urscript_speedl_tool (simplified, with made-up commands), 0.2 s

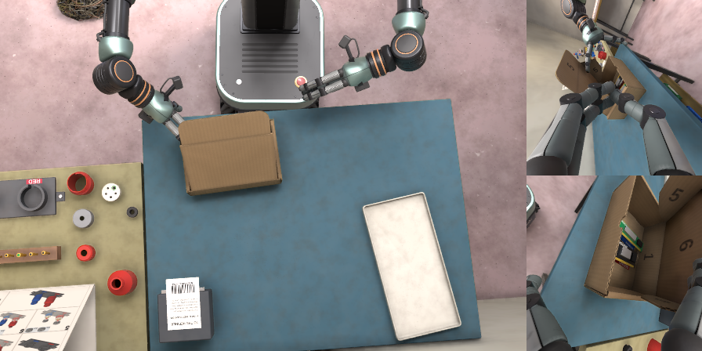R -170 1224 297, 63 70 -34, 37 -66 -65, 126, tips 0 -102 126, 12 103 129, -12 103 128. L 101 1147 370, -90 35 -27, 23 89 39, 0, tips 0 3 145, 12 -7 146, -12 -6 146. Base. Camera 2161, 0 99 15, 100 0 0

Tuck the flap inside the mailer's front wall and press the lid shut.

right: speedl(in_tool([-0.027, 0.006, 0.010, 0.19, 0.31, 0.63]), a=5)
right: rq_move(0)
right: set_thumb([0.000, 0.000, 0.000])
right: set_index([0.000, 0.000, 0.000])
right: set_middle([0.000, 0.000, 0.000])
left: speedl(in_tool([0.000, 0.000, 0.000, 0.00, 0.00, 0.00]), a=5)
left: rq_move(254)
left: set_thumb([0.000, 0.000, 0.000])
left: set_index([0.000, 0.000, 0.000])
left: set_middle([0.000, 0.000, 0.000])
set_base([0.000, 0.000, 0.00])
